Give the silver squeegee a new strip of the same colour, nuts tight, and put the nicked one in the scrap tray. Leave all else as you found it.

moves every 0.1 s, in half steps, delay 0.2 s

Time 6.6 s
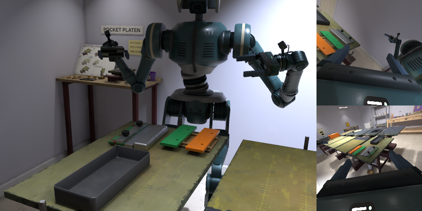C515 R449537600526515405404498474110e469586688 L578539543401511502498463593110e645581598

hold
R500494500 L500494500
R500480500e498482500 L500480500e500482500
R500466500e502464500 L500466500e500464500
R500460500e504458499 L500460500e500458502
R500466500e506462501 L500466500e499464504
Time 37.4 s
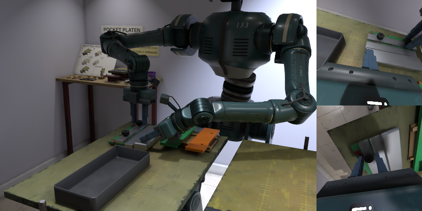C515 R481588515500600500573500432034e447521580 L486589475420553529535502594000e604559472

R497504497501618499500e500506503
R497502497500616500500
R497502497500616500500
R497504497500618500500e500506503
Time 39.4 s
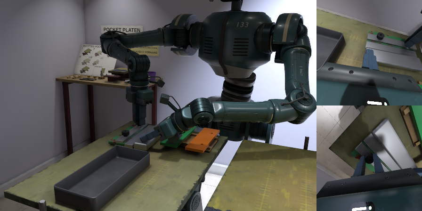C515 R481588516500600500578500437023e447520580 L486589475420553529535502594000e604559472

R496502493500382500500
R497502491501382499500
R497502491501382499500
R499502493499382499500
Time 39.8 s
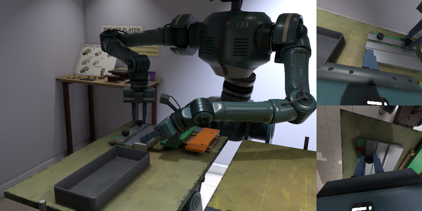C515 R481588516499600500598501522023e447519580 L486589475420553529535502594000e604559472

R499502493499382499500e500490497
R499502493500384497500
R500502494500384497500
R500502494500382497500
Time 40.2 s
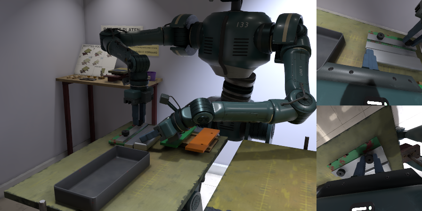C515 R480588516499600500544500590023e447517580 L486589475420553529535502594000e604559472

R502502496500382497500e500490497
R502502496500382497500
R502502496501382499500
R500502497501382499500
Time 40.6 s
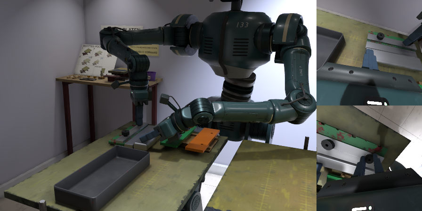C515 R480588515499600499457500590023e447516579 L486589475420553529535502594000e604559472

R500502497501382499500e500490497
R499502499501384499500
R499502499501384499500
R499502499501392499500
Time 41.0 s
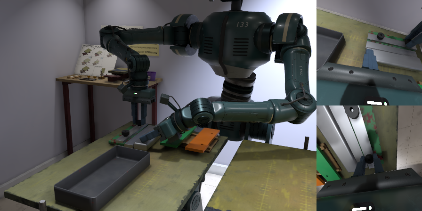C515 R481588515500600499403500523023e447515579 L486589475420553529535502594000e604559472

R497502500501432499500
R497502500501476499500
hold
hold
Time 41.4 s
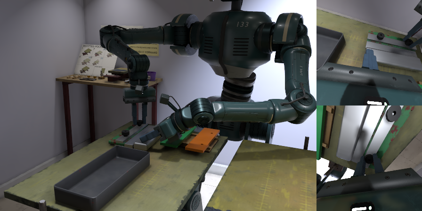C515 R481588515500600499404500471023e447515579 L487589475420553529535502594000e604559472

R496502498503550500511e500498497
R496502498503600500500
R497502497501618499500e500502500
R497504497500618500500
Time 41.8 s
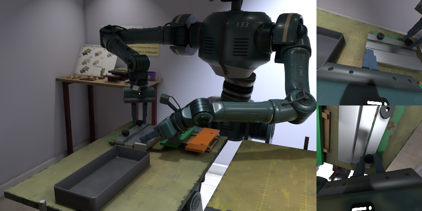C515 R481588515500600500400500507034e447515579 L486589475420553529535502594000e604559472

R497504497500618500500
R497504497500618500500e500502500
R497504497501618499500
R497502497501616499500
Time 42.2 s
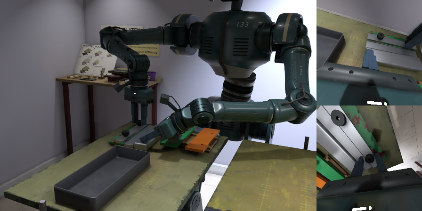C515 R481588515500600499444500583034e447516579 L486589475420553529535502594000e604559472

R497502497500616500500
R497502497500618500500e501506499
R499504499501618499500
R497504497501616499500
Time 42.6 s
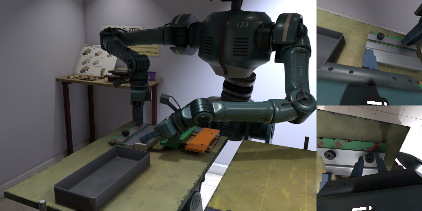C515 R481588515500600499530501595034e447517580 L486589475420553529535502594000e604559472

R497502497501616501500e500500497
R497502497501618501500
R499502496500618500500
R497504497501618499500
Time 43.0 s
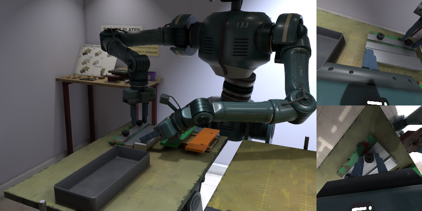C515 R481588515499600500593501536034e447518580 L486589475420553529535502594000e604560472

R497504497500618500500e498502504
R497504497500616500500
R497502497500616500500
R497504497501616499500
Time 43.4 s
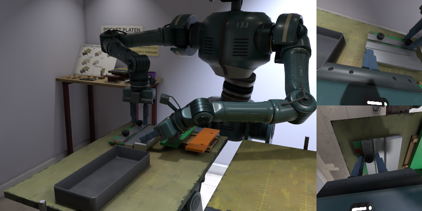C515 R481588515499600500586500450034e447520580 L487589475420553529535502594000e604559472

R497502497500618500500e500504503
R497502497500618500500
R497502497500618500500
R497504497500616500500e500506503
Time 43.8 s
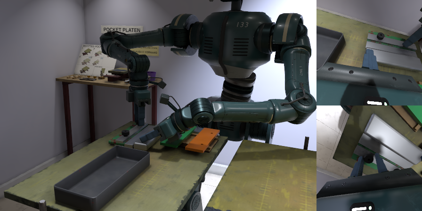C515 R481588515500600500515500401034e447521580 L487589475420553529535502594000e604559472

R497504497500616500500
R497502497500610500500
R497502497501568499500
hold
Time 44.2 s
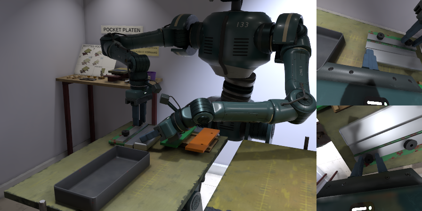C515 R481588515500600500434500425034e448523581 L486589475420553529535502594000e604559472

R499504496500504500500
hold
hold
R497502497500448500466e499490499
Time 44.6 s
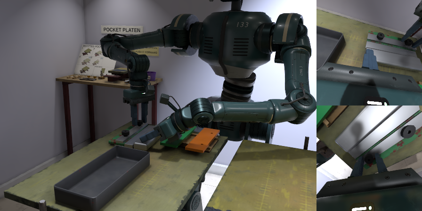C515 R481588515500600500426500433034e448524581 L486589475420553529535502594000e604559472

R497502500500398500500
R497502500501384499500
R496504498501384499500
R496504498501384499500e499490499
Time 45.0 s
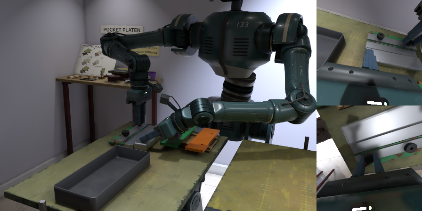C515 R481588515500600500477500403024e447522581 L487589475420553529535502594000e604559472

R496504498501382499500
R496504498500382500500
R496504498500382500500e500492497
R497504497501382499500
